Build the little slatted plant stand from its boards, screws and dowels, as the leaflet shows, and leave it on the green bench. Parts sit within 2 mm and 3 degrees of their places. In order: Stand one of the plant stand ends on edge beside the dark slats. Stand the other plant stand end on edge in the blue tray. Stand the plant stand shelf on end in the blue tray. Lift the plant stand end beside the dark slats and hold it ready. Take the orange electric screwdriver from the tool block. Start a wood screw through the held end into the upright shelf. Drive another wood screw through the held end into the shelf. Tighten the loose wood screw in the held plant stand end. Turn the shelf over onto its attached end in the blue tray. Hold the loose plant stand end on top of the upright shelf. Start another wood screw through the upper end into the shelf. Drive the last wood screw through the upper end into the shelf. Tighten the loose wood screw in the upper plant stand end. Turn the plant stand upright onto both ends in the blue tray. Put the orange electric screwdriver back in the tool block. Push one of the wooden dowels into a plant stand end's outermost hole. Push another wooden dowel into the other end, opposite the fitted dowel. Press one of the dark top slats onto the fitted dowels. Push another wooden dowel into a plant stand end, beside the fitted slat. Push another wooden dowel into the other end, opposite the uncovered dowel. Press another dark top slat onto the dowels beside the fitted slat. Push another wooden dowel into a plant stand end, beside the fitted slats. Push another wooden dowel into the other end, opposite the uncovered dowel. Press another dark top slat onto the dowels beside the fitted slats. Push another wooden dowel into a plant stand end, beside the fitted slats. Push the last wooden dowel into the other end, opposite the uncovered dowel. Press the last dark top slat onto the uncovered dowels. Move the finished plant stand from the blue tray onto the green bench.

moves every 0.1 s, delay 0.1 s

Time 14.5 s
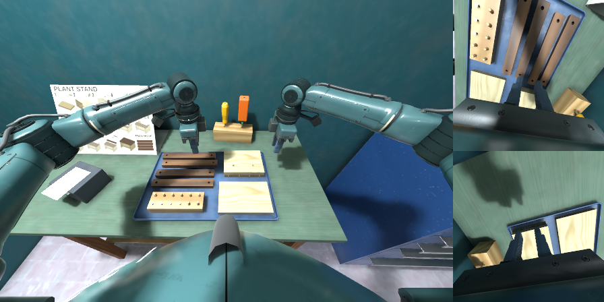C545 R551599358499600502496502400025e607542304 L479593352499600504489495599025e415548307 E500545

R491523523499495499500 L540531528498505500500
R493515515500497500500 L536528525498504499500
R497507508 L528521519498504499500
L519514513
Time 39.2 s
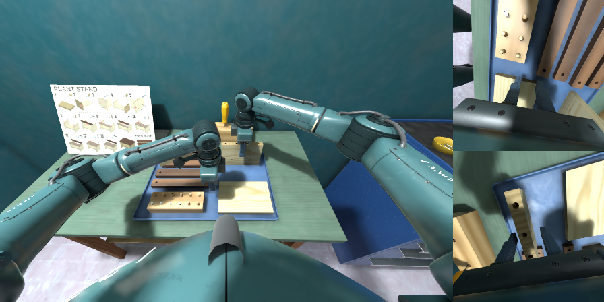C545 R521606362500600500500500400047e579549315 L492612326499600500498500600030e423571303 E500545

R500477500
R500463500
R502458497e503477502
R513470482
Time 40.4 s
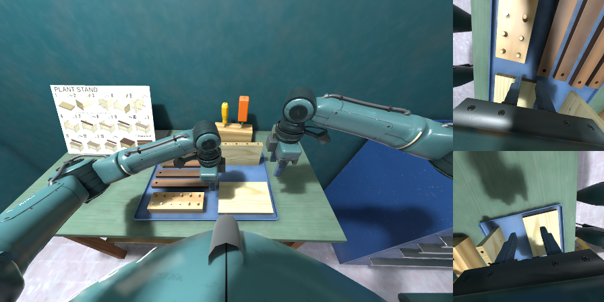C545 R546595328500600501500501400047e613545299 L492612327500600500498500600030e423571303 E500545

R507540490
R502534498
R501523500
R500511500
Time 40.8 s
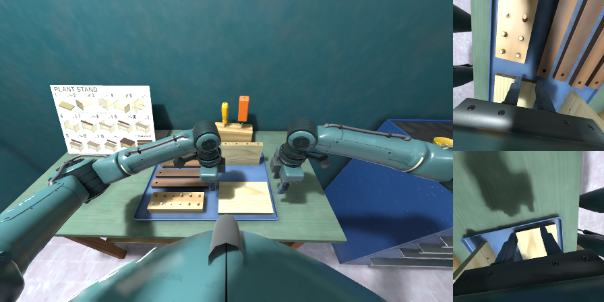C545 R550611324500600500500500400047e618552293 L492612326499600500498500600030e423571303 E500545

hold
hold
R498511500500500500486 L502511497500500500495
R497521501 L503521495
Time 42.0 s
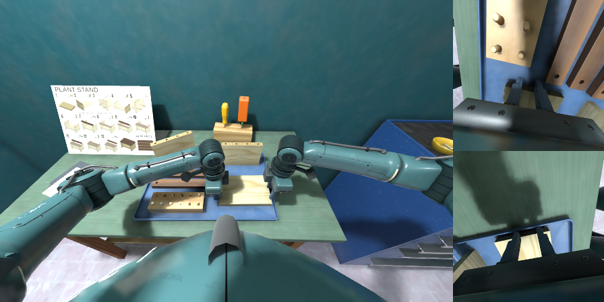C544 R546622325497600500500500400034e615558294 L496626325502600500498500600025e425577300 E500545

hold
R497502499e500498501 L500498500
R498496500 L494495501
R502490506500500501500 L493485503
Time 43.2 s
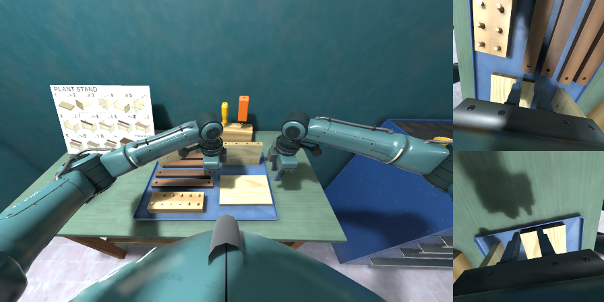C545 R551611336500600500501500400033e614552297 L493612336500600500498500600025e427569305 E500545

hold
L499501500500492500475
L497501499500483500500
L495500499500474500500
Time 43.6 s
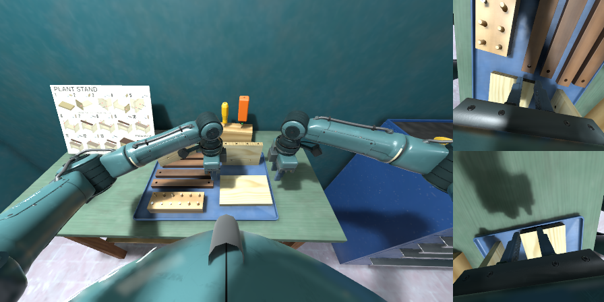C545 R551611336500600500501500400033e614552297 L492612336500600500490500599019e427569305 E500545

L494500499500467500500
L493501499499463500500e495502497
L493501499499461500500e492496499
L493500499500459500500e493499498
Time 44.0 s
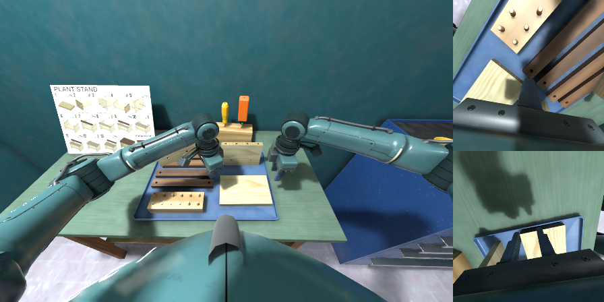C545 R551612336500600500501500400033e614552297 L490613336500600499443500582000e425572303 E500545

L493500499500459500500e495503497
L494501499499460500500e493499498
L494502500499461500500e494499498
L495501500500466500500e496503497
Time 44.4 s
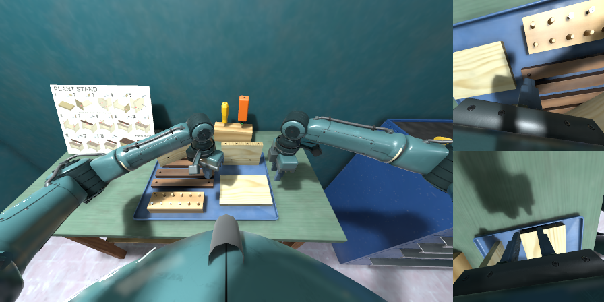C545 R551611336500600500501500400033e614552297 L487613335500600499404500527000e422571302 E500545

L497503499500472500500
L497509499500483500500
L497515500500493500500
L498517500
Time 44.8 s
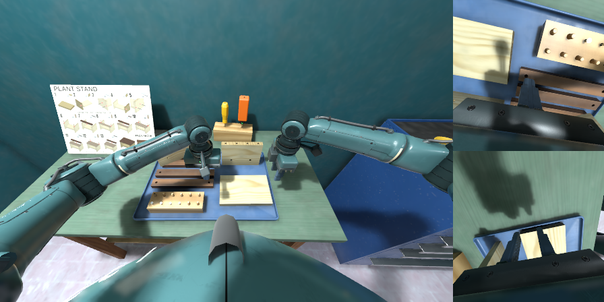C545 R551611336500600500501500400033e614552297 L485615335500600500400500500000e421573301 E500545

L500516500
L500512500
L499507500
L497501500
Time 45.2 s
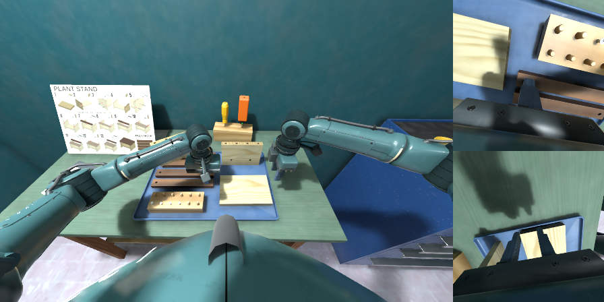C545 R551611336500600500501500400033e614552297 L485621335500600500400500499000e421576299 E500545

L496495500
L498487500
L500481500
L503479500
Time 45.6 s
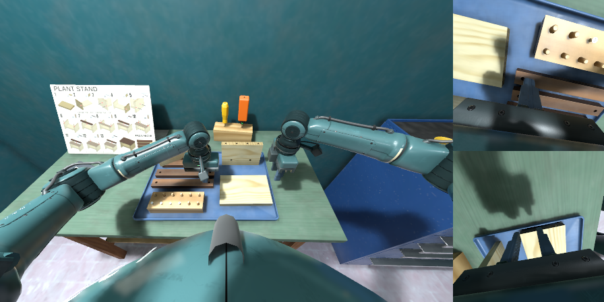C545 R551611336500600500501500400033e614552297 L484616335500600500400500499000e420574299 E500545

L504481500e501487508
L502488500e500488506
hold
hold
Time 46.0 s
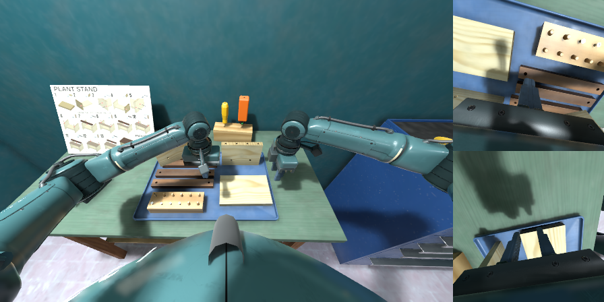C545 R551612336500600500501500400033e614552297 L485611335500600500400500499000e420571302 E500545

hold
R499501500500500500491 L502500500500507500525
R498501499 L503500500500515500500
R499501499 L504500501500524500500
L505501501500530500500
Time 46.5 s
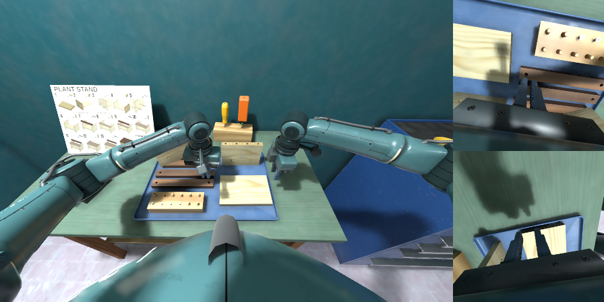C545 R550612336500600500501500400024e614552297 L486611335500600500401500515016e421570302 E500545

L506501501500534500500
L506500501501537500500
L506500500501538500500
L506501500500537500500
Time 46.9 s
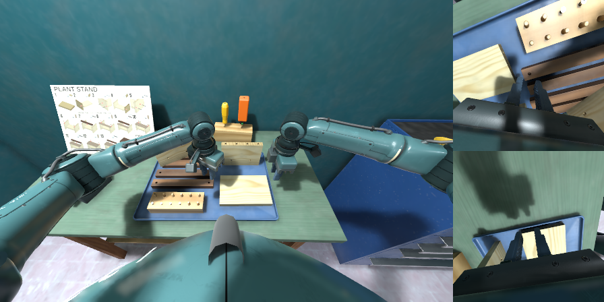C545 R550612336500600500501500400024e614552297 L488612336500600500418500557025e422568304 E500545

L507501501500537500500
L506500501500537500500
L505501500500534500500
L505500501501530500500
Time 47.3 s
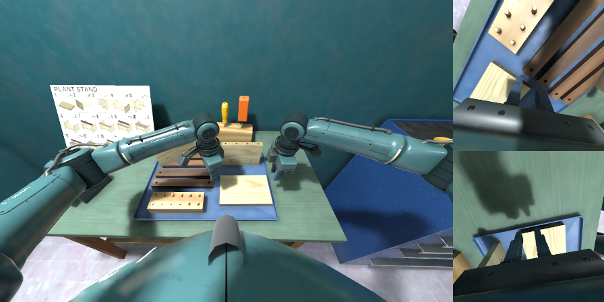C545 R550612336500600500501500400024e614552297 L491612336500600499468501595025e424565306 E500545

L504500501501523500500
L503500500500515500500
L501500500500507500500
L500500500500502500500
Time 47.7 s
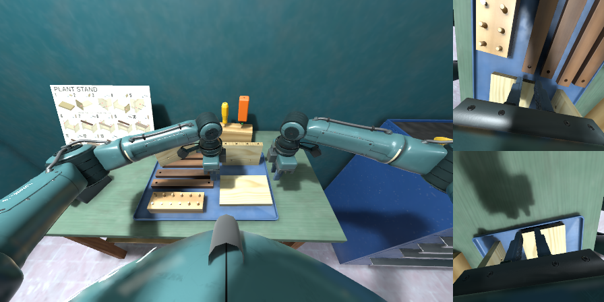C545 R550612336500600500501500400024e614552297 L493612336500600500498500600025e425563307 E500545

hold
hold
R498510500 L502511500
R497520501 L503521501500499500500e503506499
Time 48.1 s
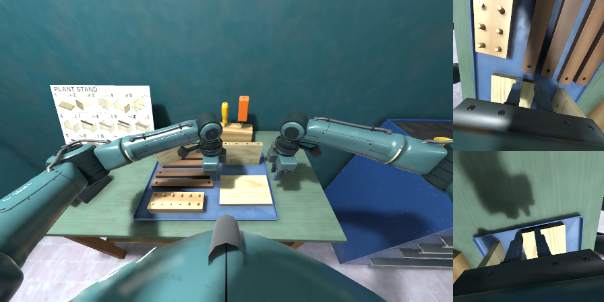C545 R550612336500600500501500400024e614552297 L493613336500600500498500600025e425563307 E500545

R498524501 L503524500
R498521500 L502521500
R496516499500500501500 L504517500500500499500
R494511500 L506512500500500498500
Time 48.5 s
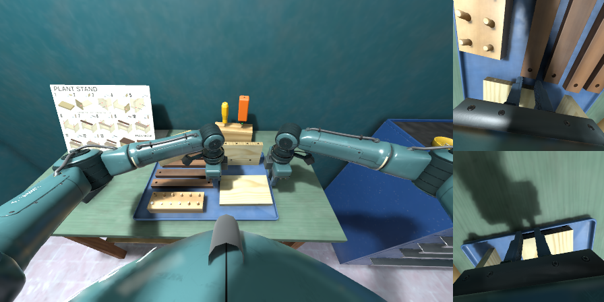C545 R549622336500600500501500400024e612556297 L494622336500600500498500600025e426567306 E500545

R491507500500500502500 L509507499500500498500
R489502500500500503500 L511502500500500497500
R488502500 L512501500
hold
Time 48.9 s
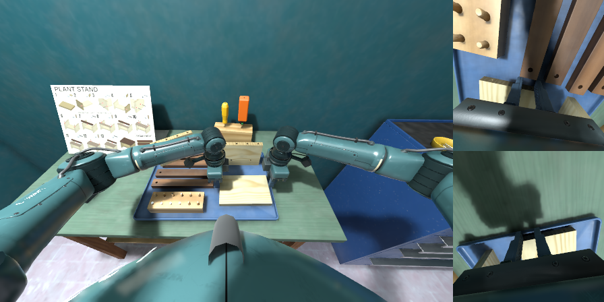C544 R548624337500600500501500400025e611558298 L495625337500600499497501600025e427568306 E500545

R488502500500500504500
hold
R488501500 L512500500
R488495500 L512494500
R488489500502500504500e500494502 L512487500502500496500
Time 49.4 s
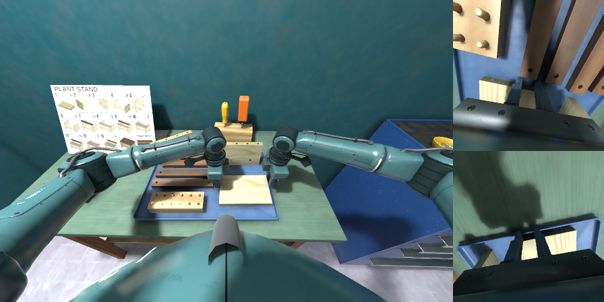C544 R548624337500600500501500400024e611558298 L495624337500600499498501600025e428568306 E500545

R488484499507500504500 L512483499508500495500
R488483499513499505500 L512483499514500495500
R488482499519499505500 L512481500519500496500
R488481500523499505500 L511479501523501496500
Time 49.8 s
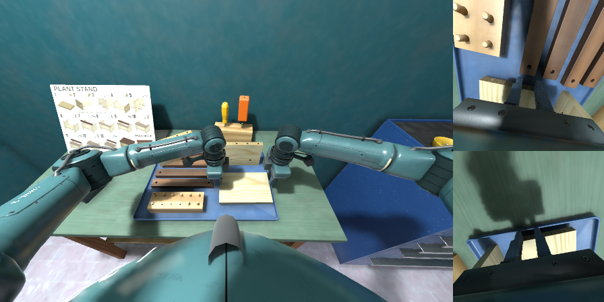C545 R548619337500600510501510400024e614555296 L495620337499600510498490599025e426566306 E500545

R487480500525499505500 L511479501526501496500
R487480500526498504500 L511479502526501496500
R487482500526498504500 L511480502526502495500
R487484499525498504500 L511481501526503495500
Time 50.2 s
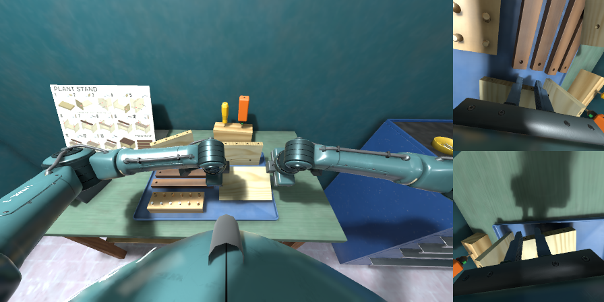C545 R548611338500589545501545411024e619555291 L495612338498590544498456590025e422565305 E500545

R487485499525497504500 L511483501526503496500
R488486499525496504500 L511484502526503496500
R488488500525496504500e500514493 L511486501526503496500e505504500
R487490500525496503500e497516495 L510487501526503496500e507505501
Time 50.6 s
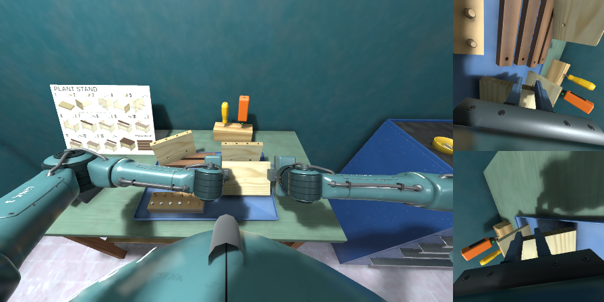C545 R548605338500563578500578437024e621561286 L494606340498563578500422563025e422566305 E500545

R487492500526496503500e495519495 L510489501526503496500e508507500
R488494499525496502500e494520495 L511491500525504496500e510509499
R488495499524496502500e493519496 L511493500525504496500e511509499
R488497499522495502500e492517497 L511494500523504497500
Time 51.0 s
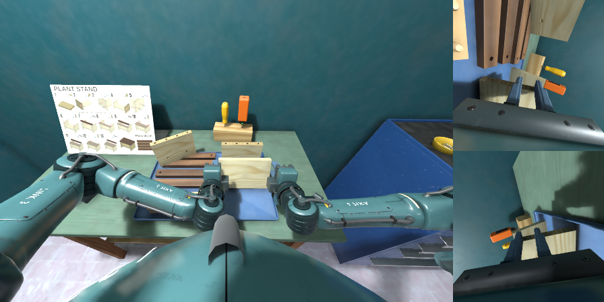C545 R547602339500533594500594467024e620567283 L494603341499534594501406534025e424569304 E500545

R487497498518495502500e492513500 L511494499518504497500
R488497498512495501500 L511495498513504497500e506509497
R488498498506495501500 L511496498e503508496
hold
